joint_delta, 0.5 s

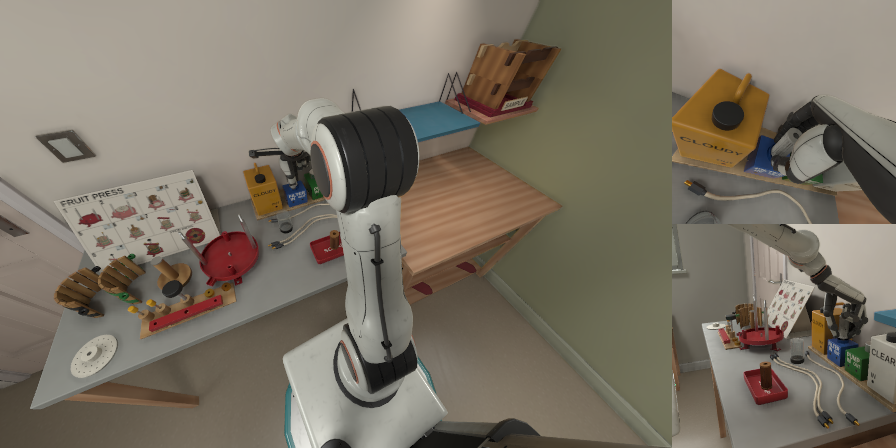R joints 6 15 102 -24 31 16, 704 -71 113, 1 0 -100, 95 -31 1, 20, tips 23 45 176, 35 88 177, 9 87 176, -14 61 79, -31 60 72. Torso joints 357. Camera 8 119 666, 57 -32 -76, -48 -88 0

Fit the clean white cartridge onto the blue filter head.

R500513512498483514485t503536486i497484495m500483493r500500500l501500500 T499
